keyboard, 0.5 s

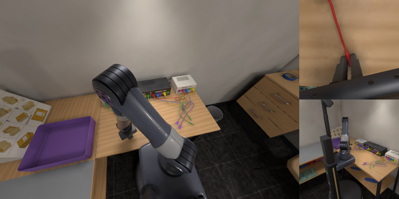R -143 758 231, 0 100 0, 84 0 54, 10. Base. Head -12 53. Camera 770, 0 80 61, 100 0 0

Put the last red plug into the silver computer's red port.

> a5 r30 w8 e7 x10
